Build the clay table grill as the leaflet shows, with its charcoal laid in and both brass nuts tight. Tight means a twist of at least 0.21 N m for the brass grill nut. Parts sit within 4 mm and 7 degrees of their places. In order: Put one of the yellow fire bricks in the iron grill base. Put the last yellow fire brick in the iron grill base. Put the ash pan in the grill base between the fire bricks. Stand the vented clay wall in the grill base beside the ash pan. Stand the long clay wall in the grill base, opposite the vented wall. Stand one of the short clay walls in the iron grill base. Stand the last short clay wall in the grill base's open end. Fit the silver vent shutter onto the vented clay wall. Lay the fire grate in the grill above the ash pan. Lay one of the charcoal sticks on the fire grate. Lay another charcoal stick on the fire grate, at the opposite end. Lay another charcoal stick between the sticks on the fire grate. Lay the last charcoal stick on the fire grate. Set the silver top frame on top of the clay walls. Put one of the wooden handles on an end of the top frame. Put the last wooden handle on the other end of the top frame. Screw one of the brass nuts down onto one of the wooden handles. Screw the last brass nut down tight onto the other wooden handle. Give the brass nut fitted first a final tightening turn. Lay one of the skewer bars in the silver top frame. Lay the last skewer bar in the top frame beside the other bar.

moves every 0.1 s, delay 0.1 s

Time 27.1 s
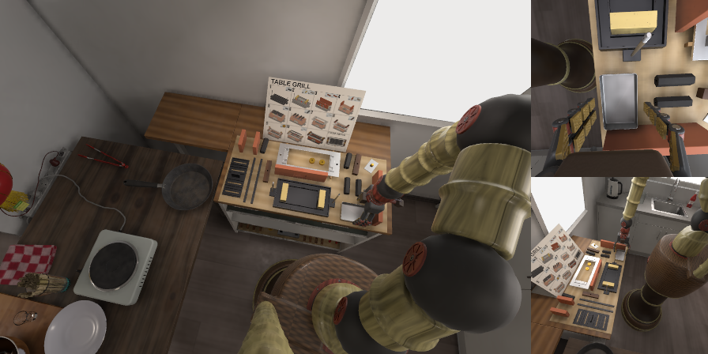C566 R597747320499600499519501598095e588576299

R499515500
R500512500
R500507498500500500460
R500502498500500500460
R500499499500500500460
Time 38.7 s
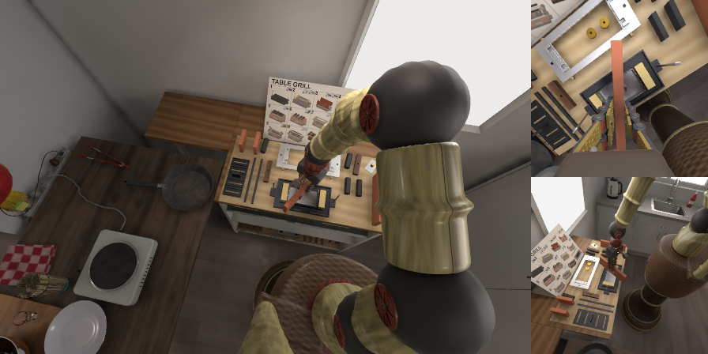C566 R539723336500600500564500423018e544558294

R500506483500535500500
R500506484500535501500
R500506484500533501500
R501507485500529500500
R500506487500525500500
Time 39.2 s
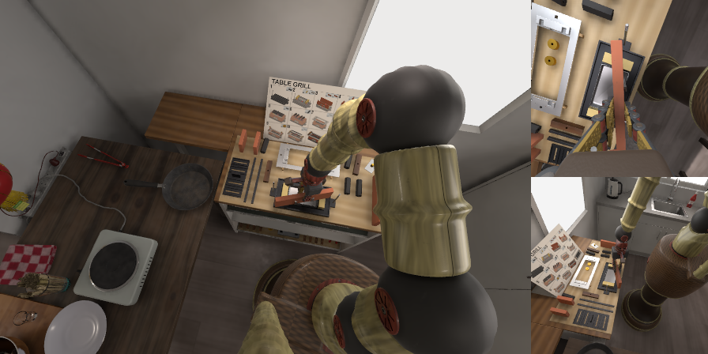C566 R539728328500600500503500400018e543560295

R500505491500519500500
R500505493500513500500
R501508495500507500500
R501510497
R501508499
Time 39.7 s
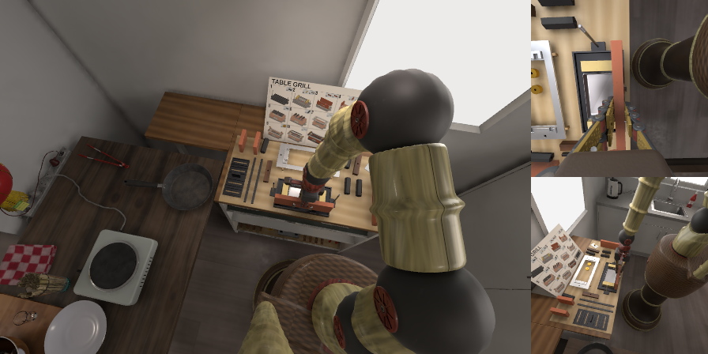C566 R539732325500600499481500402018e543563297

R500504499
R500501499
hold
R501498499
hold
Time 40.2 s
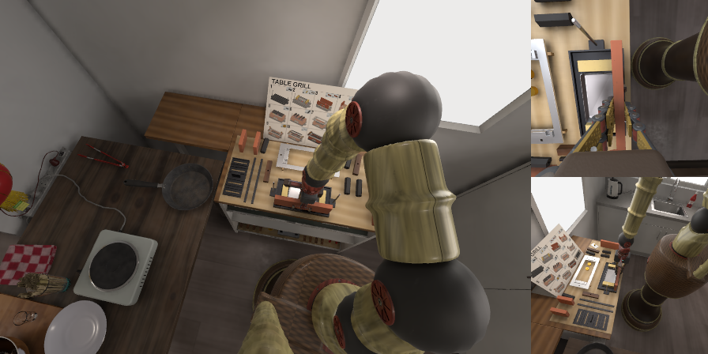C566 R539735325500600500481500402018e543565299

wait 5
R501499498
R502500498
R502502499
R501503499
R501504499
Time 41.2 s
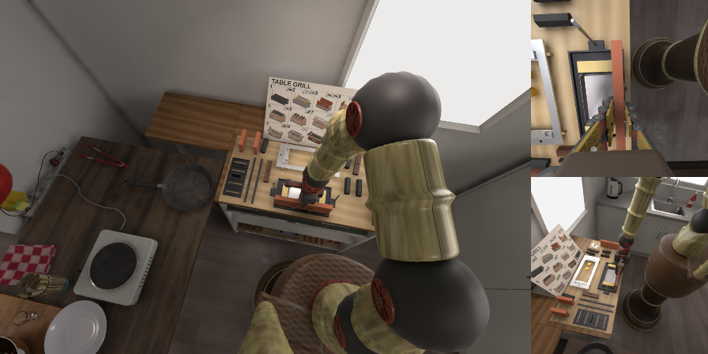C566 R539736325500600500482500402018e543566300

R500504498
R500505498
R500505498
R501504499
R501501499
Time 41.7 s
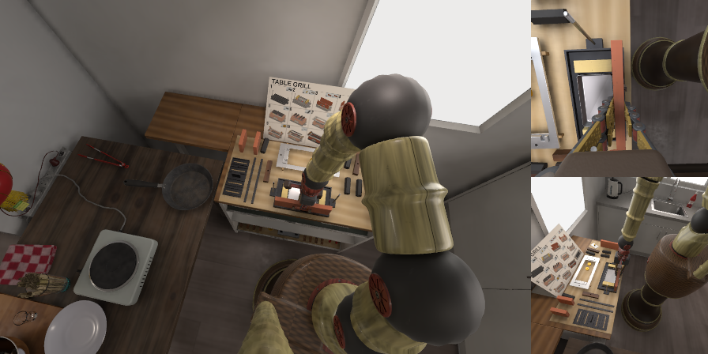C566 R539740325500600500481500402018e543569302

hold
hold
hold
hold
R501499499500501500510
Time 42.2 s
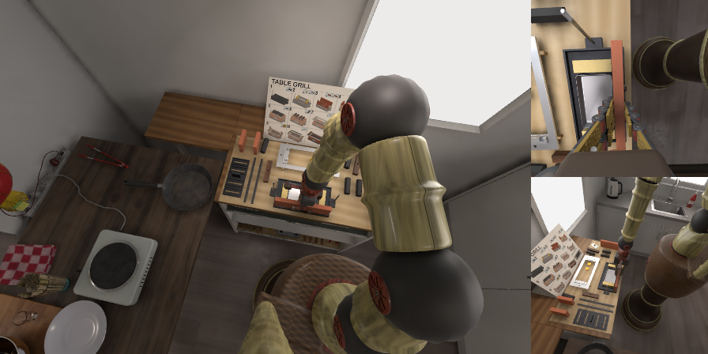C566 R539740325500600500481500402018e543569302

R501499499500501500508
hold
hold
hold
hold
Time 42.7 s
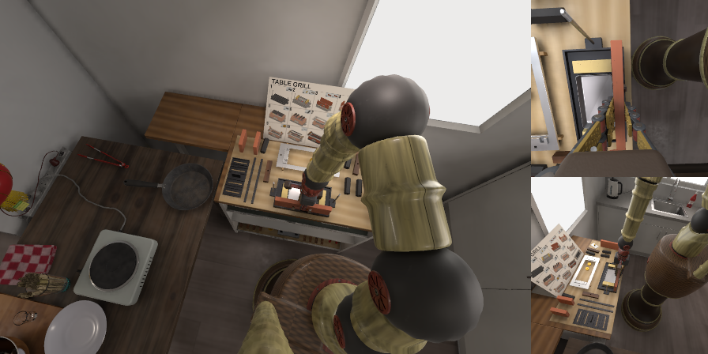C566 R539740325500600500481500402022e543569302

R500497499
R500491498
R501483499
R503473499500501500500
R507465500500503500506
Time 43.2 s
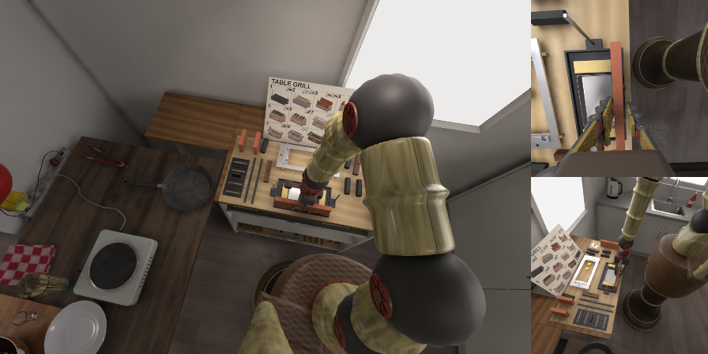C566 R539736325500600500481500402026e543564298

R516464500500508500500
R526468502500514500500
R539475504499521500500
R548481506499526500500
R554489506499528500500
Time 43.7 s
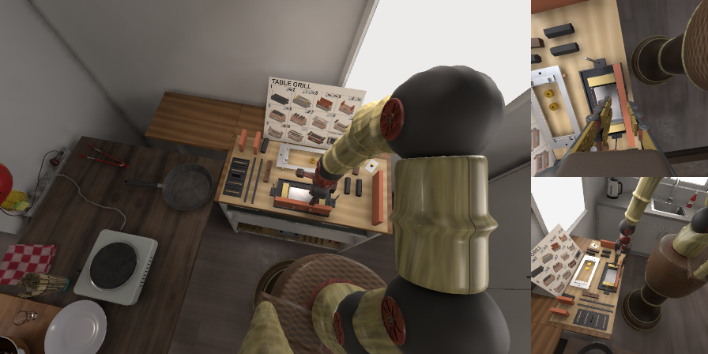C566 R552720327500600500458500409032e554554289

R555494506500529499500
R555498505500530499500
R554500505500530499500
R554503505500529499500
R555505506500529499500
